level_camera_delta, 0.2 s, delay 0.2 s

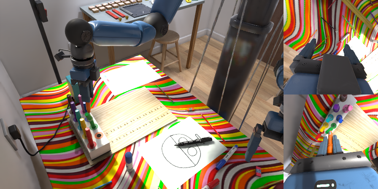R -185 481 519, -5 99 -10, 20 11 97, 17. L 319 461 259, -15 94 -32, -91 -1 42, 94. Base. Camera 711, 0 67 74, 100 0 0

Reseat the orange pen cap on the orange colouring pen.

R498494499504500496483 L495502497500500499500 B500500500
